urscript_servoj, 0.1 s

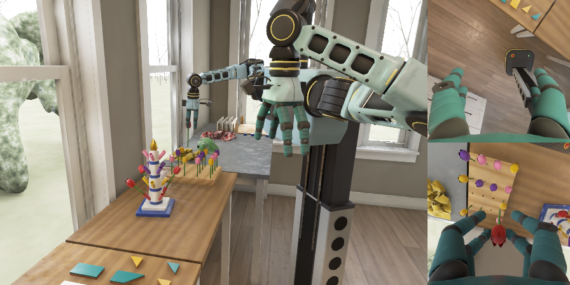R joints 62 119 -71 115 -84 77 104, 283 -547 309, 4 -7 -100, 28 96 -6, 40, tips 19 -28 131, 19 28 131, -19 18 131, -19 -19 132. L joints 106 91 -73 132 -66 114 -44, 297 331 450, 0 0 -100, 0 -100 0, 112, tips 19 66 131, 19 -66 131, -19 -66 131, -19 66 131. Torso joints 812. Base. Camera 607 854 604, -29 -92 -26, -96 30 1
servoj([1.0843, 2.0853, -1.2403, 2.0131, -1.4742, 1.3393, 1.8201]) # right
rq_move(163) # right
set_thumb([0.019, -0.028, 0.131]) # right
set_index([0.019, 0.028, 0.131]) # right
set_middle([-0.019, 0.018, 0.131]) # right
set_ring([-0.019, -0.019, 0.132]) # right
servoj([1.8553, 1.5880, -1.2725, 2.3095, -1.1572, 1.9961, -0.7602]) # left
rq_move(0) # left
set_thumb([0.019, 0.066, 0.131]) # left
set_index([0.019, -0.066, 0.131]) # left
set_middle([-0.019, -0.066, 0.131]) # left
set_ring([-0.019, 0.066, 0.131]) # left
set_torso([0.812])
set_base([0.000, 0.000, 0.0000])

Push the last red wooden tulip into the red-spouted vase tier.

servoj([1.1081, 2.0655, -1.0777, 2.2062, -1.5046, 1.4601, 1.9048]) # right
rq_move(162) # right
set_thumb([0.018, -0.028, 0.131]) # right
set_index([0.019, 0.029, 0.131]) # right
set_middle([-0.019, 0.004, 0.126]) # right
set_ring([-0.019, -0.004, 0.127]) # right
servoj([1.8561, 1.5871, -1.2717, 2.3077, -1.1559, 1.9967, -0.7604]) # left
